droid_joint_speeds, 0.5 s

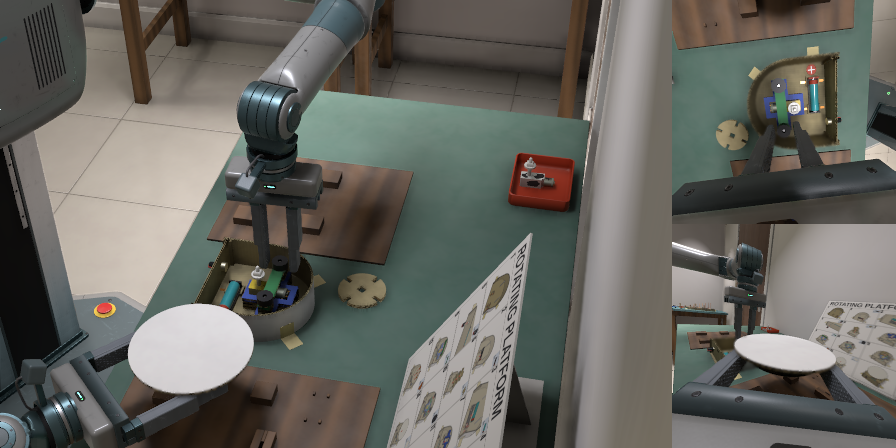R joints 56 59 -75 90 -1 43 -112, 657 -204 97, 31 95 0, 95 -31 0, 114. L joints 94 22 -97 100 -88 84 -166, 589 47 53, 0 0 -100, -90 -44 0, 34. Torso joints 617. Base. Camera 1410 -852 1093, -48 61 -63, 79 61 -2

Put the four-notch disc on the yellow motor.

[0.00, 0.00, 0.00, 0.00, 0.00, 0.00, 0.00, 0.13, 0.09, 0.04, 0.04, -0.21, 0.11, 0.08, 0.90, 0.42, 0.000, 0.000, 0.000, 0.000]
